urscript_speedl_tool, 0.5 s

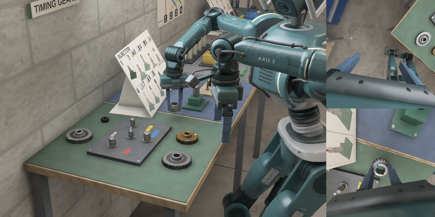R 45 713 1580, 1 100 0, 99 -1 14, 37. L 150 501 965, 0 100 0, -4 0 100, 110. Base. Camera 789, 0 42 91, 100 0 0

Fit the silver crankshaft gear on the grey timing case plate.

speedl(in_tool([-0.194, -0.150, -0.040, 0.00, 0.02, -0.82]), a=5) # right
rq_move(255) # right
speedl(in_tool([0.000, 0.000, 0.000, 0.00, 0.00, 0.00]), a=5) # left
rq_move(0) # left
set_base([0.000, 0.000, 0.000])
